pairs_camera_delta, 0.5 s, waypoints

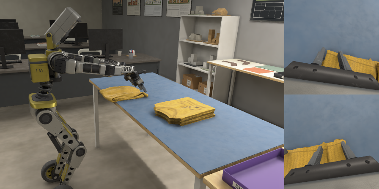R 9 -40 1950, 46 72 52, 48 29 -83, 59. L -70 -92 2132, 46 72 52, 47 30 -83, 41. Base. Camera 646, 3 -95 -32

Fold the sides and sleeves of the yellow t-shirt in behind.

R: position x=-1 y=+23 z=+7 rotation rx=-0.4 ry=-0.3 rz=+0.6 | L: position x=-2 y=+23 z=+6 | base forward=+0 left=+0 turn_left=+0.0
